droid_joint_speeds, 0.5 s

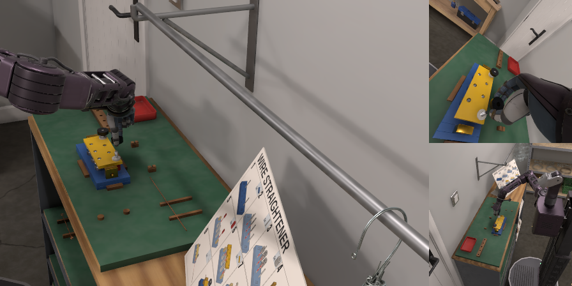R joints 91 72 -113 112 107 -39 -42, 417 -217 119, 1 0 -100, 38 92 0, 22, tips 13 21 104, 20 55 105, 5 56 105, -8 33 49, -18 33 44. Torso joints 672. Base. Camera -47 -1505 841, 44 76 -47, 87 -48 3

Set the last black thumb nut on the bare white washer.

[-0.04, 0.07, -0.01, 0.02, -0.03, 0.05, 0.01, 0.91, 0.000, 0.000, 0.000, 0.000, 0.000, 0.000, 0.000, 0.000, 0.000, 0.000, 0.000, 0.000, 0.000, 0.000, 0.000, 0.000, 0.000, 0.000, 0.000]
